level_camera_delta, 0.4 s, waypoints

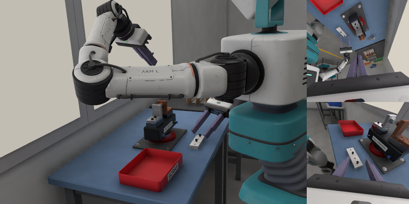R 172 461 1115, -66 57 -48, -59 0 81, 62. L -13 142 1041, 45 67 59, -75 -8 66, 4. Base. Camera 1355, -2 27 96, 100 6 0

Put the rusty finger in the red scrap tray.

R454371533495474493500 L500500500500500500496 B500500500
